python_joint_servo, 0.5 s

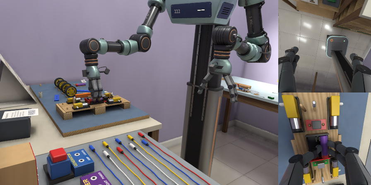R joints 25 -1 68 9 -92 -78, 552 -186 80, 1 18 -98, 19 97 17, 12, tips 0 -15 145, 12 14 147, -12 14 146. L joints -28 8 137 8 -108 96, 257 254 147, 0 0 -100, 0 -100 0, 126, tips 0 75 145, 12 -74 147, -12 -74 147. Torso joints 934. Base. Camera 1082 641 379, -68 -69 -27, -72 69 4
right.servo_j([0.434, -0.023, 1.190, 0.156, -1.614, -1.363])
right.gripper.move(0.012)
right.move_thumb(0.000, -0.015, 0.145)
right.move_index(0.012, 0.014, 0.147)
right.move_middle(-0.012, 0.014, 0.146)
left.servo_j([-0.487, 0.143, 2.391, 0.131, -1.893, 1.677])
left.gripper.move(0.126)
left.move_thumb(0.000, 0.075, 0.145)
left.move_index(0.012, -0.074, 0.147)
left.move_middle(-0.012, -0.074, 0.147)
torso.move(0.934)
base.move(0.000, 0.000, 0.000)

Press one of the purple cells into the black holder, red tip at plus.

right.servo_j([0.418, -0.025, 1.259, 0.147, -1.654, -1.357])
right.gripper.move(0.015)
right.move_thumb(0.000, -0.016, 0.145)
right.move_index(0.012, 0.016, 0.147)
right.move_middle(-0.012, 0.016, 0.146)
left.servo_j([-0.489, 0.144, 2.391, 0.132, -1.892, 1.677])
